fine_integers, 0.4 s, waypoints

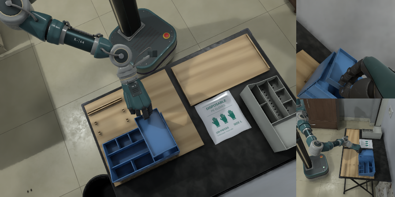R 539 -448 155, 25 -23 -94, 88 -34 32, 0, tips 15 42 124, 24 53 126, 6 54 125, -10 43 56, -22 42 51. Base. Camera 750 -540 1004, -27 15 -95, 74 67 -10
53936,-44801,15490,23239,15595,1137,0,1481,4181,12422,2421,5321,12575,564,5423,12516,-981,4299,5575,-2162,4165,5064,0,0,0

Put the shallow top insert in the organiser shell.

54611,-44687,13624,23659,15346,499,57,1723,6108,11629,2123,4203,12097,525,4553,12067,-993,4325,5557,-2123,4166,5062,-1,-1,0
